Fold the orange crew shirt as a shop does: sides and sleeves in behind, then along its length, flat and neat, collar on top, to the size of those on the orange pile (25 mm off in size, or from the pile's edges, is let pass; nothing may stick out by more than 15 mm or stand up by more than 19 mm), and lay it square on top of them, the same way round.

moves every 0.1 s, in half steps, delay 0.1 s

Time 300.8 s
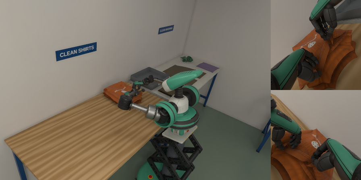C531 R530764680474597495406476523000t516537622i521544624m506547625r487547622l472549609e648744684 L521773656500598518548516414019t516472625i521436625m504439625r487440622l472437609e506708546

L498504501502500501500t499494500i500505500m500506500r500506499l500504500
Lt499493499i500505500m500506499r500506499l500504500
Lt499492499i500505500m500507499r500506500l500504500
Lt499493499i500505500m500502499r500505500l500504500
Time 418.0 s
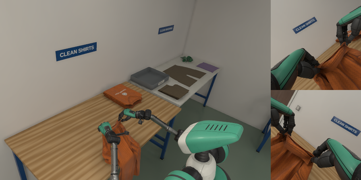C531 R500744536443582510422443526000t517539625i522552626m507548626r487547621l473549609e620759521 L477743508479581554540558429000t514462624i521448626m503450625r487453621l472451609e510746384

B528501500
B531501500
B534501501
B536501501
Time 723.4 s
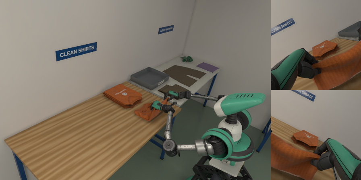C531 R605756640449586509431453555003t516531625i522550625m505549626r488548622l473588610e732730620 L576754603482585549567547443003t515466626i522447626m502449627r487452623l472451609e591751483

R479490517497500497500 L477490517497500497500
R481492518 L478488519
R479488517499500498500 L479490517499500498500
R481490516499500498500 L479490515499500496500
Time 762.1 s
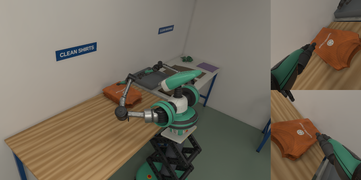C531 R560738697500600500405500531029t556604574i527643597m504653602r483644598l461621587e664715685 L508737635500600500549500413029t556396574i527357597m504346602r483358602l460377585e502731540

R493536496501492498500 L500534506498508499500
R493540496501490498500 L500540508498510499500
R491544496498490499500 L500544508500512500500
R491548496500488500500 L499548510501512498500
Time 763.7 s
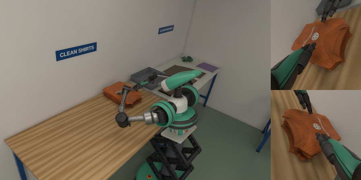C531 R554772694503600500400503505029t556604574i527643597m504653602r483644598l461621587e660724686 L507769642501600496524496403029t556396574i527357597m504346602r483358602l460377585e505744538

hold
hold
R500504500 L501504498
R500510500 L501510498
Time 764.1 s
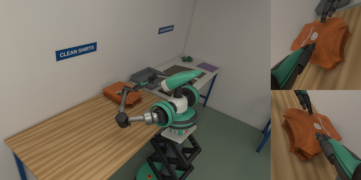C531 R554772694503600500400503504029t556604574i527643597m504653602r483644598l461621587e660724686 L507770642501600497524496403029t556396574i527357597m504346602r483358602l460377585e505745538

R500516500 L500514500
R500518500 L500516500
R500518500 L500518500
R500518500 L501520498
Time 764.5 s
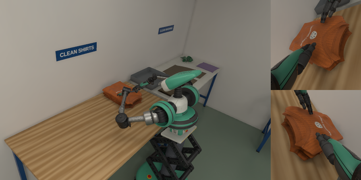C531 R553776694503600500400503504029t556604574i527643597m504653602r483644598l461621587e660725686 L507773642501600497524496403029t556396574i527357597m504346602r483358602l460377585e506746537

R500516500 L500516500
R500512500 L500514500
R500506500
hold
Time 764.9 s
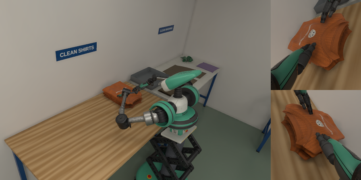C531 R553778694503600500400503504029t556604574i527643597m504653602r483645598l461621587e660726686 L507776642501600497524497403030t556396574i527357597m504346601r483358602l460377585e506747536

Lm500501501
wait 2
Rm501501500
hold
L499502498m500501502
Rm500499501
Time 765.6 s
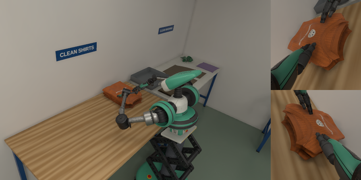C531 R553779694503600500400503504030t556604574i527643597m505654601r483645598l461621587e660727686 L507777642501600497524497403030t556396574i527356597m504346601r483358602l460377585e506747536

L500502500
Lm499501501r499497495
Lm499502501
hold
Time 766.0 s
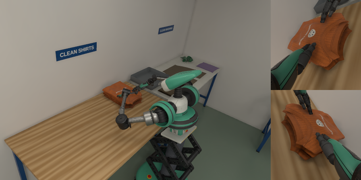C531 R553779694503600500400503504029t556604574i527643597m505654602r483645598l461622587e660727686 L507777642501600497524497403030t556396574i527356597m505346602r483358601l460377585e506747536

Lr500501500
Lr500497496
R500502500 L501502498
R500506500 L501506498r500495494
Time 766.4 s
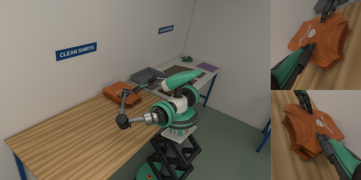C531 R553779694503600500400503504029t556604574i527643597m505654602r483645598l461622587e660727686 L507777642501600497524497403029t556396574i527356597m504347601r483359602l460377585e506747536

R500508500 Lm500502502r499496494
Lm500502503r499496494
Lr500499497
Lr500499496
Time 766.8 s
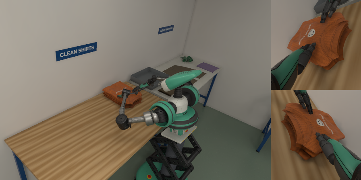C531 R553780694503600500400503504030t556604574i527643597m505654601r483645598l461622587e660727686 L507777642501600497524497403030t556396574i527356596m504346601r482356599l460377585e506747536

Rm499498501
Lm500503503r500498496
R501500498r500501500 Lr500499500
L502502499i500501501m500503504
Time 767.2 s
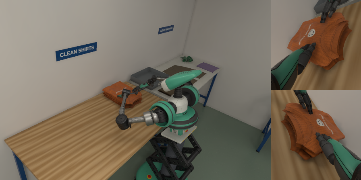C531 R553780694502600500400502504029t556604574i527643597m504654601r483645597l461622587e660727686 L507777642501600498524497403030t556396574i527356596m504346601r482355595l460377585e506747536

R503500497 L503502497
R505500495m501498502r500500499 L505502495
R508500494m501498503r500499500 L508502494
R508500494 L510502494
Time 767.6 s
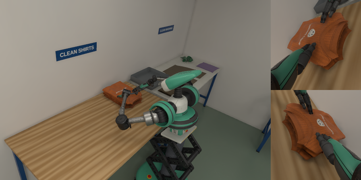C531 R554780693503600500400503504029t556604574i527643597m504653601r483645597l461622587e661727686 L508777641501600498524498403030t556396574i526357597m504346601r483355597l460377585e506747535

R508500494 L508502494m501504505
R507500496m501498503 L508502494
R505500497 Li501501501m502504504
L505500497m502503503
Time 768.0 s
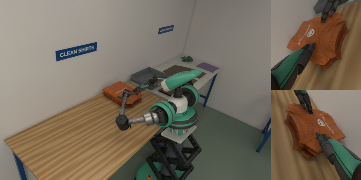C531 R556780692502600500400502504030t556604574i527643597m504654601r483645597l461622587e662727685 L509777640501600498524498403030t556396574i526357597m503346601r483355597l460377585e506748534

R501502498 Lm502502502
Lm502502502
Li501500500m503502501
Lm503502501
Rm502497503 Lm503501499
Lm503500497
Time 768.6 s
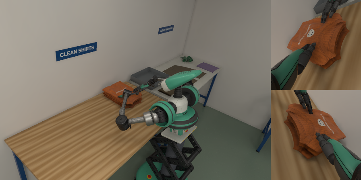C531 R556780692502600500400502505030t556604574i527643597m504654602r483645597l461622587e662727685 L509777640500600498524498403029t556396574i527357597m504348603r483355597l460377585e506748534

R500504500 L502506499m503498495
R502506501 L502506501m502501499
R502510501 L500508500m501503502
R501512498 L500508500i500501501m501503503
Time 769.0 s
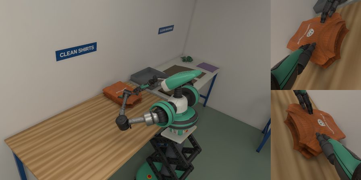C531 R556780692502600500400502505029t556604574i527643597m504654601r483645597l461622587e663727685 L510778640501600497524497403030t556396574i527356596m505345598r483355597l460377585e506748534

Lm501503504
R500508500499498496500r500500501 Lm500503505
Rm501496505 Li500501502m500504506
L500506500
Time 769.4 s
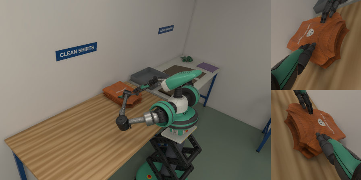C531 R556781692501600500400501505030t556604574i527643597m504655600r482645596l461622587e663727685 L510778640500600498524498403030t556396574i527356596m505346599r482355597l460377585e507748534

Rm501495506r500499501 Li500502502m501505507
R501506498
R502508499m502495506 L502506499m500504506
R505508497m502494506r500499501 L505508495
